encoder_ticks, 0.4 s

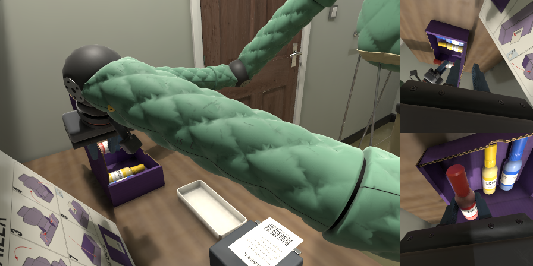R joints 21 40 -22 97 41 -77 8, 817 -400 97, 40 10 -91, -24 97 0, 35. L joints 48 15 -52 87 61 -75 -24, 838 -135 211, 12 -56 -82, 97 25 -2, 26. Torso joints 880. Base. Camera 804 374 451, -31 -85 -42, -93 36 -6
2287,2498,1799,3149,2514,1175,2136,35,2594,2213,1453,3038,2741,1198,1780,26,880,0,0,2048

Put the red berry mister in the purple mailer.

2284,2487,1792,3125,2505,1196,2127,26,2594,2213,1453,3038,2741,1198,1780,26,880,0,0,2048
